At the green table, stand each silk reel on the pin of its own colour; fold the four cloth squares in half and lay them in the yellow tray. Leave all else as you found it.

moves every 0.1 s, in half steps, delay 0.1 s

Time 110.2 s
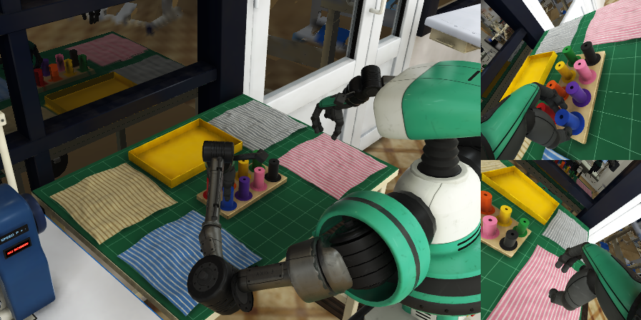C535 R569703583500600500431500572038t515520624i524573625m507573625r490541566l478539560e671660560 L499725537504600500503500400032t515478624i525430626m506430625r490457557l478459551e498702433

Ll501501504
Lr500500504
Lr500500502l500500502
Lr500500502
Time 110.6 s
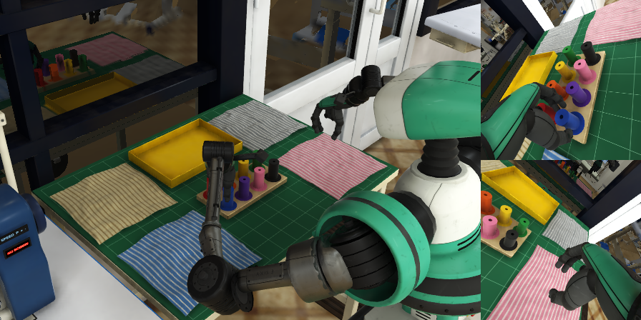C535 R569703583500600500431500572038t515520624i524573625m507573625r490541566l478539560e671660560 L499725537504600500503500400039t515480624i524426626m506426625r490459564l479461557e498702433

Ll500500502
hold
Lr500500501
hold
R497500496t500496500i500504500m500504500 L500496500t500503500i500497499m500496500
R491500491 L500488500
R481500483 L500476500i500498500
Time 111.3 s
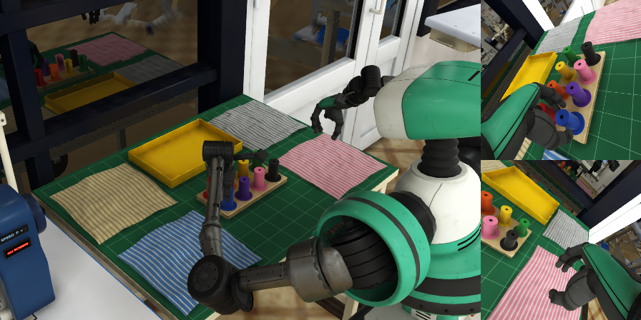C535 R569703582500600500431500572042t514518624i524576625m507575625r490541566l478539560e671660560 L499724537504600500503499400042t515482624i524424625m506424625r490459566l479461559e498701433

R474502472 L500462500
R462502461500498502500 L499454494
R451502453500496502500 L494450487500498500500
R443504444498496502500 L481460470500492500500
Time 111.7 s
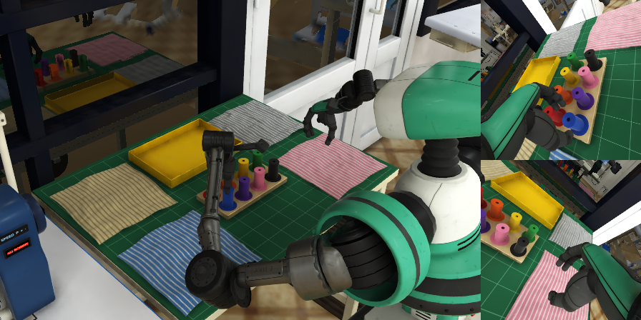C535 R562704575499600500430500571046t514516624i524577625m507577625r490541566l478539560e666660562 L499716536504600500503500400045t514483624i524423625m507422625r490459566l479461559e497699434

R441506440 L468480450500486500500
R441506440498498500500 L462496435500484498500e486494433
R439504440498496502500 L459500429500482498500
R441504440498496502500 L459502429500482500500
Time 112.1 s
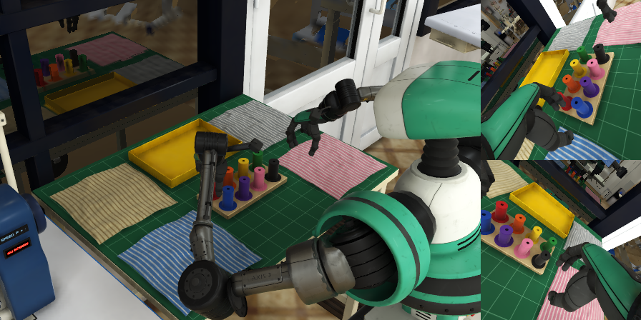C535 R547705561498600498428500570046t514516624i524577625m507577625r490541566l478539560e649659567 L491712523505600501515500401045t514483624i524423626m507422625r490459566l479461559e494697421

R440504438498496502500 L459504429500482500500
R441504440 L457502429500480498500
R439504440498496502500e425494497 L457504429500480498500
R441504440e422492491 L457504429500482500500
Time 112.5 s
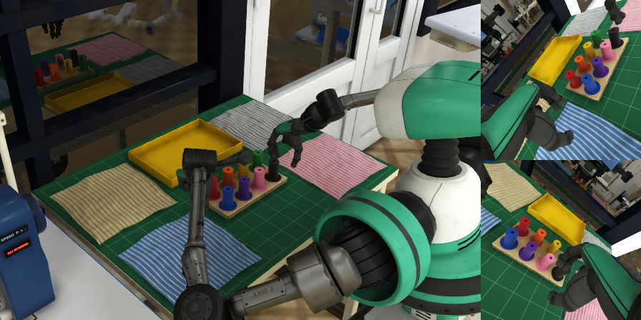C535 R534706548497600497426500568046t514516624i524577625m507577625r490541566l478539560e633659567 L482713508505600502529500404045t514483624i524423626m507422625r490459566l479461559e494694405

R441504440500496502500 L457502429500482500500
R441506440498496502500 L457502429500482500500
R441504440498496502500 L459504429500482498500
R441504440 L459504429500480498500
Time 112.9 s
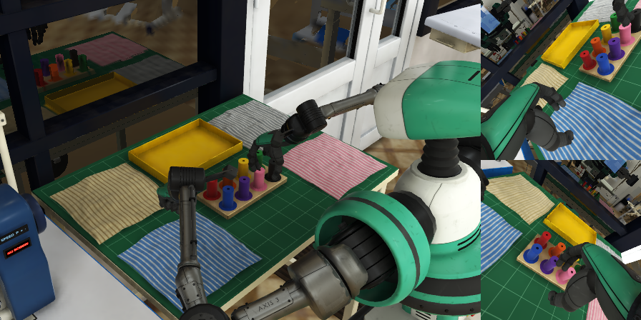C535 R521707535497600496424500566046t514516624i524577625m507577625r490541566l478539560e616659563 L473714493505600503542501409045t514483624i524423626m507422625r490459566l479461559e496687389

R441504440498498502500 L457504428500480500500e516424429
R441504440499496504500 L459506429500482500500
R439504440499496504500 L462508435500484498500
R441504440498496502500 L470522450500486498500
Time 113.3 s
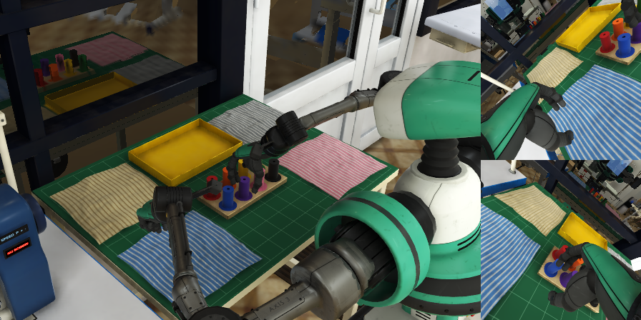C535 R508708522495600495423499564046t514516624i524577625m507577625r490541566l478539560e601660556 L464715478505600504554501416045t514483624i524423626m507422625r490459566l479461559e500668374

R441506440498496502500 L481542470500492500500
R446514447 L494554487500496500500
R455526458500498502500 L499552496
R472544472 L500542500
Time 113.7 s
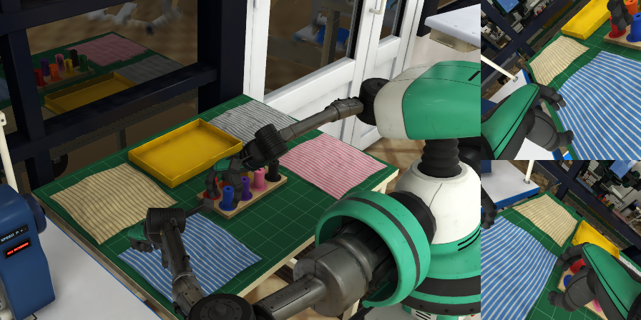C535 R496712511495600494422499562046t514516624i524577625m507577625r490541566l478539560e589661547 L462725474505600505557501418045t514483624i524423626m507422625r490459566l479461559e501663373

R488564486 L502530500
R499568496 L502514502
R502560502 L500504502
R502544502 L500500500
